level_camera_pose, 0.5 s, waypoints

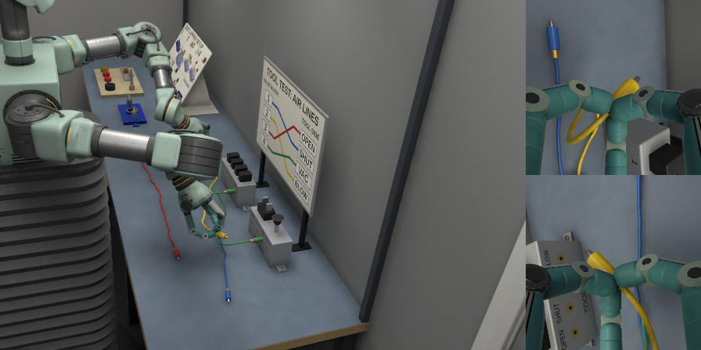R -41 877 1140, 58 74 -33, -64 67 39, 2, tips 0 -6 128, 11 3 133, -10 3 133. L -121 872 1612, 43 74 51, 47 -67 58, 2, tips 0 6 128, 10 -3 132, -11 -3 132. Base. Camera 974, 5 52 86, 100 -9 0
R490719535558574467436567539002t500500500i500500500m500500500 L470718653543574551547433558002t500500500i500500500m500500500 B500500500

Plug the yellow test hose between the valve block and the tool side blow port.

R500723531569573503427569498000t500505497i483493486m517493486 L472721625559573534562432538000t500495497i484507486m516506487
